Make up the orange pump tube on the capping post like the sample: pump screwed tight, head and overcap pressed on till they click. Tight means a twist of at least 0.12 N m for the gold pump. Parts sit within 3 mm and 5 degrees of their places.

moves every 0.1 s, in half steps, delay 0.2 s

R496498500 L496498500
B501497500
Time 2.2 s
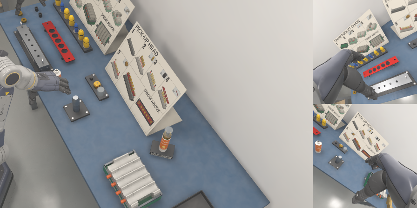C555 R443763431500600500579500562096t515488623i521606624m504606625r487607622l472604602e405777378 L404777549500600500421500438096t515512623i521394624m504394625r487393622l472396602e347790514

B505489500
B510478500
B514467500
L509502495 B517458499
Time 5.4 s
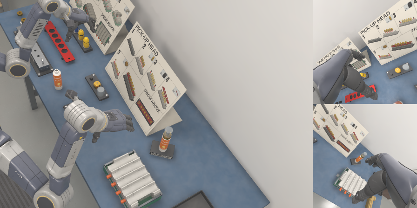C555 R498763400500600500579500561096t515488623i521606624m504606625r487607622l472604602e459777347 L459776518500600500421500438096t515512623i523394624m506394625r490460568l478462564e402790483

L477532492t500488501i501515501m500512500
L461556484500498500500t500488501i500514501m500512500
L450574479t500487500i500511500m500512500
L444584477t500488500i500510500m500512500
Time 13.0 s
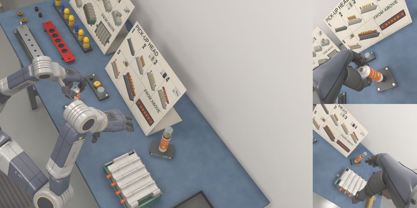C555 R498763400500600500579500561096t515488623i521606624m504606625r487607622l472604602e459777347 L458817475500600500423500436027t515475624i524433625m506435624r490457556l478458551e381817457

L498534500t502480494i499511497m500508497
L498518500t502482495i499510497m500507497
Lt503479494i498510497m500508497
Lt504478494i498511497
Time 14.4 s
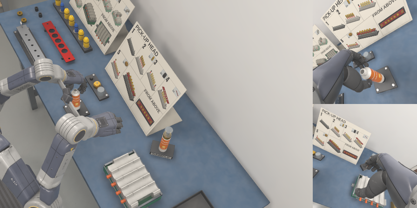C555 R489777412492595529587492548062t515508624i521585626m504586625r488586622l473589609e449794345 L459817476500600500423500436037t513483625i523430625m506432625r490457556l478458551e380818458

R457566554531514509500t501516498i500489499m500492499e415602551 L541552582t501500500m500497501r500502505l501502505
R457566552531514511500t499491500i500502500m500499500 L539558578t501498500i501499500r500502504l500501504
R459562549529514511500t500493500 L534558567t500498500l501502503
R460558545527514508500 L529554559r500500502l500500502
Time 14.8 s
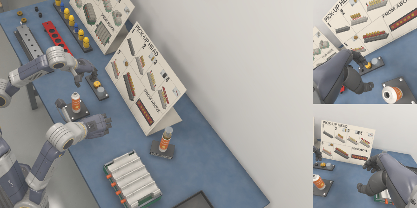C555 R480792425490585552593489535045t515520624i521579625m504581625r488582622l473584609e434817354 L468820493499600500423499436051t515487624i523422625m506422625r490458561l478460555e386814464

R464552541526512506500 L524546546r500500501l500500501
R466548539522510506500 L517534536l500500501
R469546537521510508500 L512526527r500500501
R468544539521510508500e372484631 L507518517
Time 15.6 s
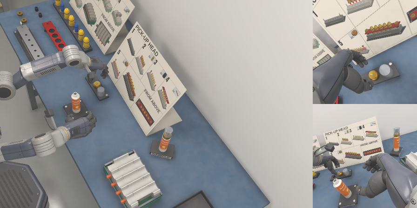C555 R466815445494557582599491513053t515513624i521581625m504582625r488582622l473584609e378831403 L478836510500600500423500436049t515485624i524421625m506421626r490460566l479461560e387813471

R466552539531516511500
R475540530529516509500
R487522515518510506500
hold
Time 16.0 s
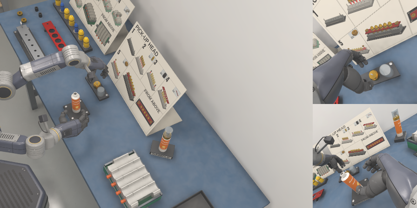C555 R459826455500536593600497501053t515513624i521581625m504582625r488582622l473584609e356816415 L477836510500600500423500436049t515485624i524421625m506421626r490460566l479461560e387813471

R498500498
R498498498
hold
hold
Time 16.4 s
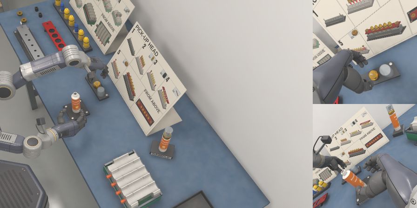C555 R457829457503529596600500497053t515513624i521581625m504582625r488582622l473584609e352812416 L478836510500600500423500436049t515485624i524421625m506421626r490460566l479461560e387813471

R496498500
R496496500
hold
hold
hold
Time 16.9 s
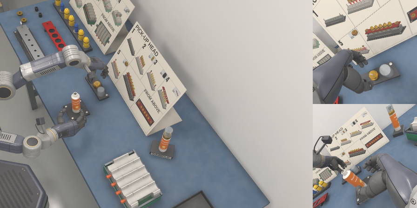C555 R457829457503529596600499497053t515513624i521581625m504582625r488582622l473584609e352812416 L478836510500600500423500436049t515485624i524421625m506421626r490460566l479461560e387813471

R498508522 L498524496
R500516546 L498548496t500496500i500504500m500505500
R501518556e505498512 L498548498t500495500i500505500m500506500
R501518558t500504500i500496500m500496500r500496500l500495500e507498517 L498536500t500495500i500505500
R500514548t500505500i500495500r500495500l500494500 L498520500t500496500i500505500m500506500
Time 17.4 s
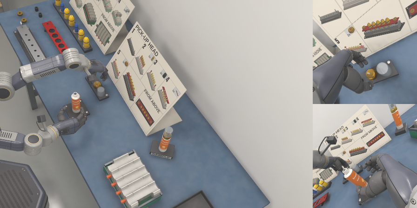C555 R457831462503529596600500497053t515513624i521581625m504582625r488582622l473584609e352812416 L478841510500600500423500436048t515485624i524422625m506422626r490460566l479461560e386814471

R499508532i500495500m500496500r500495500l500494500 Lt500496500i500505500m500506500
R501504514t500504500i500495500m500496500r500495500l500494500 Li500505500
Rt500503500i500496500m500496500r500495500l500494500 Lt500496500i500505500m500506500
R498500500t500503500i500496500m500496500r500495500l500495500 Lt500496500i500505500m500505500
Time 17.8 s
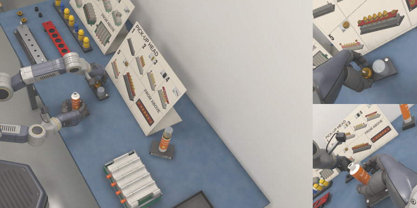C555 R458834473503529596600500497045t515517624i521577625m504578625r488577622l473578609e353812419 L478846510500600500423500436035t515479624i524429625m506430626r490460566l479461560e384816471

Rt500503500i500496500m500496500r500495500l500495500 Lt500499500i500505500m500505500
Rt499503500i500496500m500496500r500495500l500495500 Lt500496499i499502499m500502499
Rt499503500i500496500m500496500r500495500l500495500 Lt501488497i499505498m500505497r500500498l500499498
Rt500503500i500501500m500496500r500495500l500495500 Lt502479494i498507497m500508496r500500497l501500497
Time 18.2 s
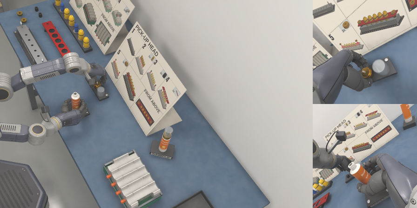C555 R458834474503529596600499497037t516520624i521572625m504573625r488572622l473571609e353812419 L478846510500600500423500436029t515478625i524433626m506434626r490460566l479461560e384816471

Rt500504500m500501500r500500499l500495500 Lt502478494i499509497m500509496
Rt500502500i500498500m500499500r500498499l500501500 Li499509498m500509497r500500497l501499497
Rt501510498i500493499m500497499r500497499l500502500 Li499510498r500500497l501500497
Rt501517496i500489498m500494499r500497499 L498496500500498500500t502475493i498512497m500512496
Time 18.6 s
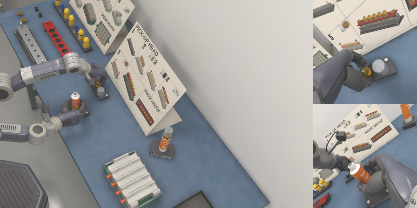C555 R458834474503529596600499497033t515523624i521571625m504571625r487568622l472565609e353812419 L478846510500600500423500436026t515475624i524434625m506435625r490460564l479461557e384816471

Rt502520494i500489497m500493498r500497499 L498486500500484500500t504465486i497518494m499517492r500500497l500500498
Rt502520495i499488497m500492498r500496499l500499500 L498474498500470500500t504463485m499518491l500500498
Ri499488497r500497499 L495464491502466500500t504462484i497520493m499520491r500499497
L491460485502466500500l500499498
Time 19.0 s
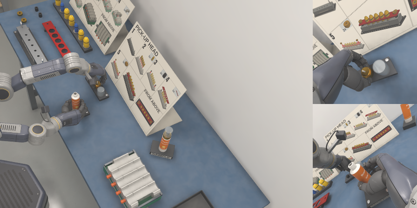C555 R458834474503529596600499497029t515526624i521569625m504570625r487568621l472567609e353812419 L477845510500600500426500432026t515475624i524434625m506435625r491460560l479461554e385815471

Rl500499500 L486458479500464500500
L480460472500464500500i497520493r499499499e516480473
L479460466500464500500
L479460464500464500500r499499499l500499499
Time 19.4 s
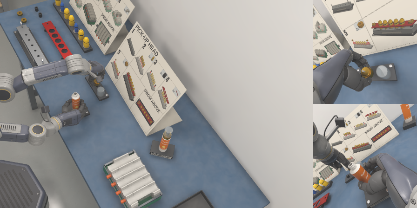C555 R458834474503529596600499497028t515526624i521569625m504570625r487568621l472566609e353812419 L476837507500600500447500415025t515474624i524434625m507435625r491459558l479460552e389812468

L479460464500464500500
L477462462500466502500
L475464462500466502500t506462484r500498499
L475464462500464502500
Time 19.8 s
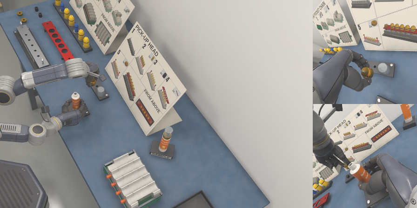C555 R458834474503529596600499497028t515526624i521569625m504570625r487568621l472565609e353812419 L472829499501600500473500404025t514474624i525435625m507435625r490458557l478459551e392808462

L477464462500464502500
L477464462500466500500
Rt501519494r501498500 L475466462500466500500
L475468462500464500500e515462469
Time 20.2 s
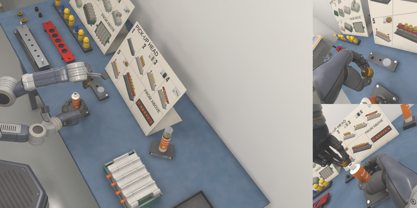C555 R458834474503529596600499497028t515526624i521569625m504570625r487568621l472565609e353812419 L467821491500600500500500400025t515474624i525435625m507435625r490457556l478458551e395802457

L477470464500464500500e512452451
L477474464500464502500e508442438
L479480466500464502500e506432436
L483484470500466500500e503430446
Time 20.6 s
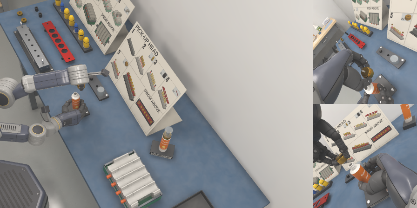C555 R458834474503529596600499497028t515526624i521569625m504570625r488568622l472565609e353811419 L462814483501600500528500404025t515474624i525435625m507435625r490457556l478458551e397794449

L484492476500466500500e505434464
L485500483500468500500t507462484e508440479
L491502489500480500500e509462493
L496500498
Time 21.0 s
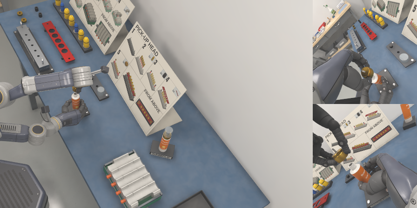C555 R458834474503529596600499497028t515526624i521569625m504570625r488568622l472565609e353812419 L458811476500600500553500415025t515474624i525435625m507435625r490457556l478458551e398779437

hold
hold
L496508500
L494518497
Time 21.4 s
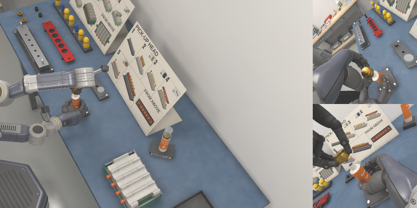C555 R458834474503529596600499497028t515526624i521569625m504570625r488568622l472565609e353812419 L458811475500600500560500420025t517475624i525435625m507436625r490457556l478458551e399775436

L494522497
L496522500
L498524500
L498522500
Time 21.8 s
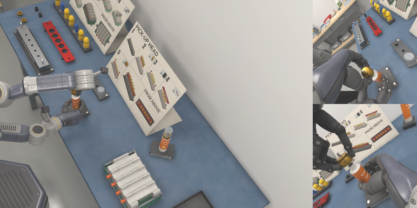C555 R458834474503529596600499497028t515526624i521569625m504570625r488568622l472565609e353812419 L457815474500600500560500420025t517475624i525435625m507436625r490457556l478458551e398777435

L496512500
hold
hold
Re501504494
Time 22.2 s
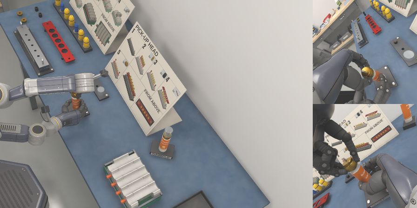C555 R458834474503529596600499497028t515526624i521569625m504570625r488568622l472565609e353812419 L457819474500600500560500420025t517475624i525435625m507436625r490457556l478458551e398779436

Re502512480
hold
Re501506490
hold
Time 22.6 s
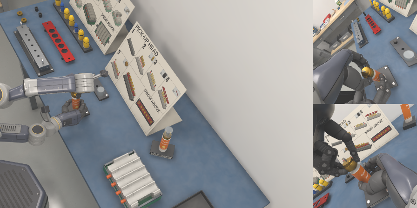C555 R458834474503529596600499497028t515526624i521569625m504570625r488568622l472565609e353813417 L457819474500600500560500420025t517475624i525435625m507436625r490457556l478458551e398779436

hold
R500498500500484500500
R504498500500468500500 L498504500500508500500
R504498500500462502500 L498504502500546500500
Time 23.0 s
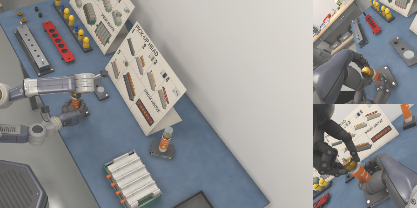C555 R458834474503529596600499497028t515526624i521569625m504570625r488568622l472565609e353814415 L457819474500600500560500420025t517475624i525435625m507436625r490457556l478458551e398779436

R504498500500462502500 L498506502498588500500e439558440
R504498500500462500500 L498506500500606500500t503462484
R504498502500462500500 L500504500500610500500
R504498502500464500500 L500504500500612500500e436552470
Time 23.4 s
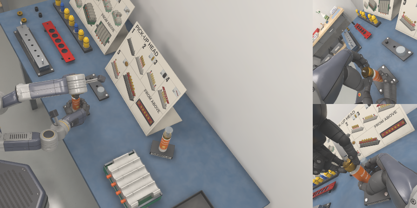C555 R458834474478530593597500523028t515526624i521568625m504569625r488568621l472565609e367826408 L457819475500600499530499404025t517475624i525435625m506436625r490457556l478458551e391785429

R502498502500468500500 L498504500500610500500
R500498502502474500500 L498504500500608498500e467544505
R500500502500482500500 L498504500500606498500e488544525
R498500502500490500500 L498504500500606500500
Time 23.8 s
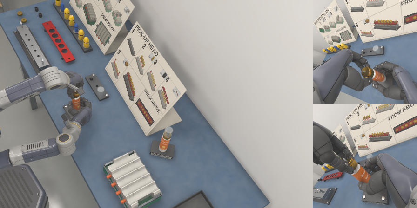C555 R458834474454530583587500549028t515525624i521568625m504569625r488568621l472565609e387834392 L458819475500600499449499414025t517475624i525435625m507436625r490457556l478458551e378796422

L498504498500606500500
L498504498500606500500
L498504498500608500500e553488553
L498504498498612500500e561472556
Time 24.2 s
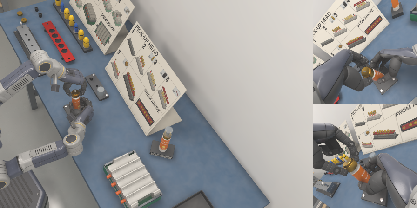C555 R459834474446529579583500556028t515525624i521568625m504569625r488568621l472565609e396835385 L458819475500600500403500476025t517475624i525435625m506436625r490457556l478458551e379802428

L496504498498608500500t502467487i497517494m499516493
L496502498498574500500t501485496i498507498m500507497
Rt500520494r499498500 L496500500498530500500t500501500i500499500m500499500
Lt500502500i500498500m500498500
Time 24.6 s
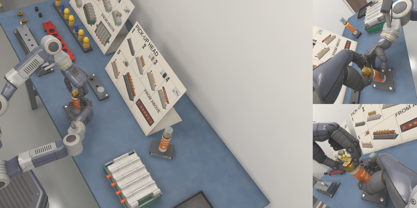C555 R459834474446529579583500556028t515525624i521568625m504569625r488568621l472565609e395835385 L459819475500600501416500555025t517475624i525435625m506436625r490457556l478458551e392798441

Lt500503500i500497500m500497500
Lt500503500i500497500m500496500
Lt500507500i500491500m500490500r500502503l500501503
Lt499505500i499494500m500491500r500501503
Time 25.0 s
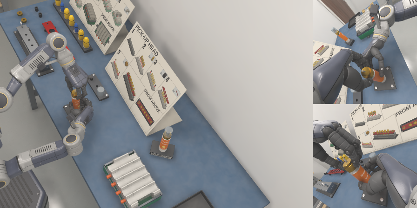C555 R459834474446529579583500556028t515525624i521568625m504569625r487568622l472565609e395835385 L459819475500600500424500565030t517478624i525432625m506433625r490457556l478458551e393797444

Lt499502500m500495500r500502507l501502506
L498498500500482500500r500500504
L498498500500440500500t499499500r500501503l500500503e470508453
L496498500500406500500r500500502l500500502
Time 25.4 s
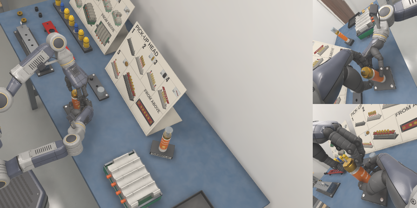C555 R458834474446529579583500556028t515525624i521568625m504569625r487568622l472565609e395835385 L458819475500600500424500565044t516483624i524425625m506424625r490458560l478460554e393797444

L494498499502394500500r500500502l500500502e440518432
L496498502502392500500r500500502
L496500502502394500500r500500502
L498498500502396498500l500500501e465496461
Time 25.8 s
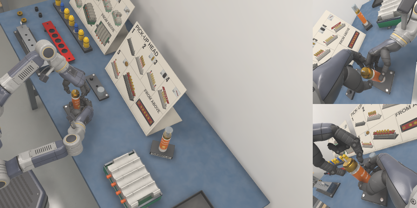C555 R458834474446529579583500556028t514526624i521568625m504569625r487568622l472565609e395835385 L458819475499600500400499509043t515482624i524425625m506425625r490459564l478460558e384800432

L498498498502396498500r500501501
L496498500502396500500r500501501
L498498500502394500500
L498496502502390500500t500495500i500505500m500505500
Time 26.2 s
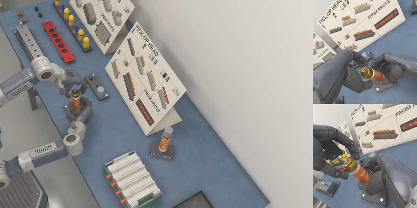C555 R458834474446529579583500556028t514526624i521568625m504569625r487568622l472565609e396835385 L458819475500600499424499435043t515482624i524425625m506425625r490459565l478461559e376800423

L496496502502390500500e558446521
L496498502500392500500i500505500m500505500
L498498500500392500500t500496500i500505500m500505500
L498498502500402500500i500505500m500505500
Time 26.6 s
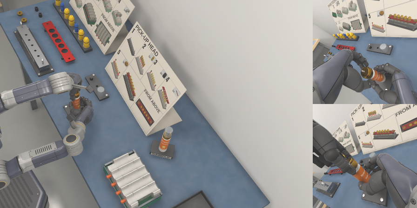C555 R458834474446529579583500556028t514525624i521568625m504569625r487568622l472565609e395835385 L458819475500600500497500400036t515479624i524428625m506428625r490460566l478461560e384791425

L496496502500442500500t500496500i500505500m500505500
Lt500501500i499500500m500505500
L496498500498498500500t501490498i499504499m500504498r500500499
L496498500498510500500t503475492i498511496m499510495r500500497l501500498
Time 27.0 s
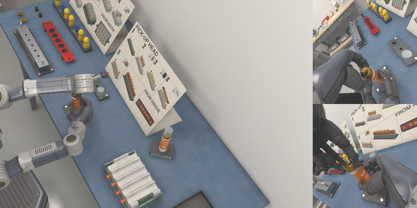C555 R459834474446529579583500556028t514525624i521568625m504569625r487568622l472565609e395835385 L458819475500600501559500419029t514477624i524433626m506433626r490460566l478461560e397779436

L498500500498550500500t504462485i498519493m499516492e465528461
L498500500500590500500t504462484i498519493m499517492r500500497l501500497
L496500500502606500500i497520493m500517492r500500497
Rm501493497r501497500 L498502502500610500500l501500498e431560460
